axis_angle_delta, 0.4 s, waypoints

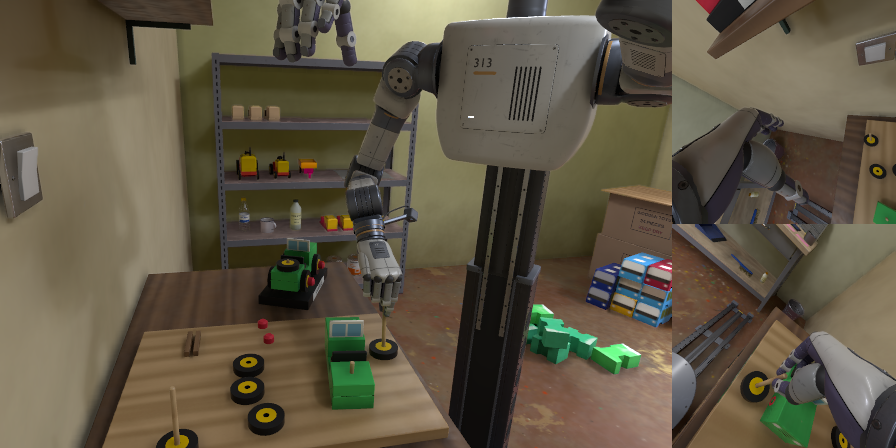R 298 -136 927, 2 3 -100, 65 76 4, 0, tips 16 35 124, 17 54 126, 6 44 66, -10 42 58, -21 41 53. L 620 -80 1386, 0 0 -100, -100 0 0, 96, tips 15 12 123, 21 -106 124, 4 -106 125, -13 -107 122, -28 -104 102. Base. Camera 1033 210 1351, -80 -51 -30, -55 84 3

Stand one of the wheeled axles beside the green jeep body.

right position: 0.0 0.0 -0.3; rotation: -0.45 0.05 -0.89 0.1; gripper: 0.1; thumb: 0.1 0.5 -0.1; index: 0.1 -0.6 -0.2; middle: 0.0 0.0 0.0; ring: 0.0 0.1 0.0; little: 0.0 0.0 0.0
left position: 0.0 0.0 0.0
base: 0.0 0.0 0.0
